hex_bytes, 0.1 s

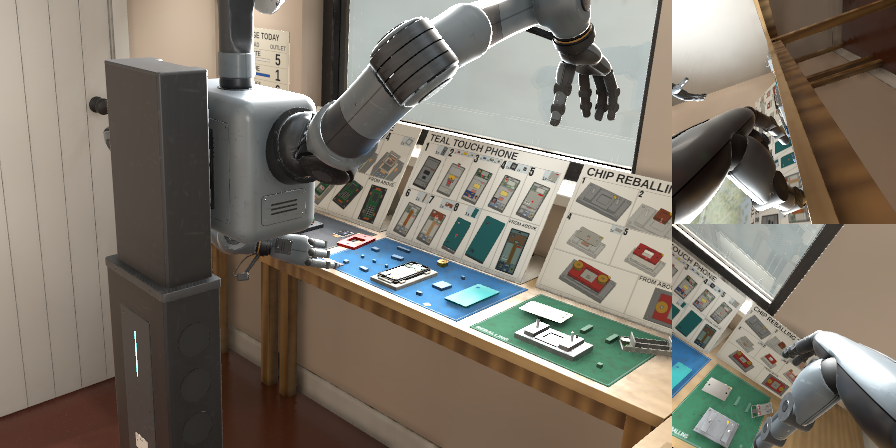R 421 230 1315, 0 100 1, 75 -1 66, 96, tips 17 -13 122, 29 106 123, 6 107 125, -18 107 121. L -10 652 1684, 71 32 63, -69 16 70, 42, tips 16 -6 124, 27 -85 125, 6 -44 75, -13 -40 66. Base. Camera 667, 1 32 95, 100 -3 0

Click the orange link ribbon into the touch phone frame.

80080080080080080000080080080080080080080080080080080080080A7FF7E2800800800907800800800800800800800800800800800800800800800
